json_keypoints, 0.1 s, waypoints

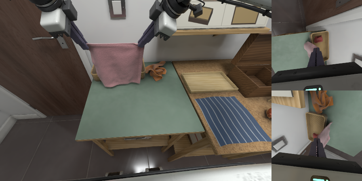R 580 -70 1069, 45 42 -79, -89 11 -45, 3. L 579 167 1069, 44 -9 -89, 90 3 44, 3. Base. Head -5 50. Camera 147 -7 1274, 64 -6 -77, -9 -100 0
{"right": {"points": [525.4, -119.9, 1163.0, 590.1, -71.0, 1073.8, 569.5, -68.4, 1063.3]}, "left": {"points": [526.6, 177.8, 1176.2, 589.6, 167.6, 1073.9, 569.2, 167.0, 1064.0]}, "base": [0.0, 0.0, 0.000], "head": [-0.088, 0.874]}

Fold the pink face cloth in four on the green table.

{"right": {"points": [476.0, -119.9, 1131.4, 532.7, -70.9, 1036.8, 508.9, -68.4, 1027.3]}, "left": {"points": [468.0, 178.1, 1140.0, 530.6, 167.9, 1037.6, 511.2, 167.4, 1028.0]}, "head": [-0.080, 0.870]}
